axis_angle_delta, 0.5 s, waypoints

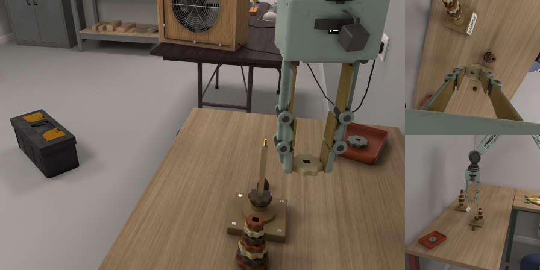R 736 287 1009, 1 0 -100, -97 -22 -1, 48. Base. Camera 690 -229 1323, -20 85 -49, 97 23 0

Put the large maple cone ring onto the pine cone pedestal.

position: -6.3 4.2 3.6; rotation: 0.02 0.05 -1.00 12.4; gripper: 4.6
base: 0.0 0.0 0.0
